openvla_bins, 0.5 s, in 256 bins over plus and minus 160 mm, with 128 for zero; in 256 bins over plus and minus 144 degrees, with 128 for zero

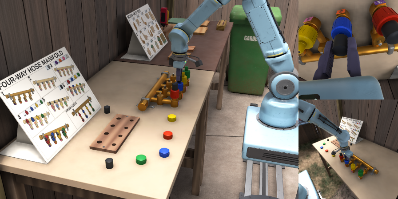R 131 -97 1473, 0 90 44, -30 42 -86, 23. Camera 662, 0 -90 -44

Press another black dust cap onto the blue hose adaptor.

128 142 135 128 128 128 45
